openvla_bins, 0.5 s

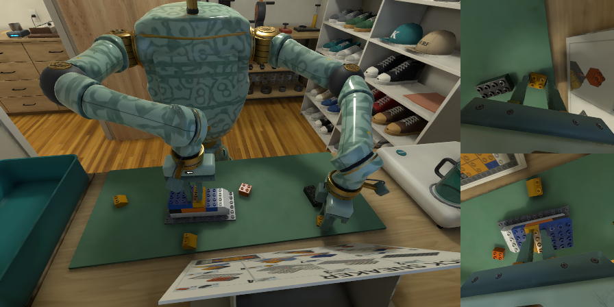R -91 107 547, 0 77 64, -100 4 -5, 16. L 252 174 565, -1 76 65, -31 62 -72, 35. Base. Camera 1366, 0 -76 -65

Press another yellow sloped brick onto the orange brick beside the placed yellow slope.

134 124 125 128 128 128 36 128 128 128 128 128 128 82 128 128 128
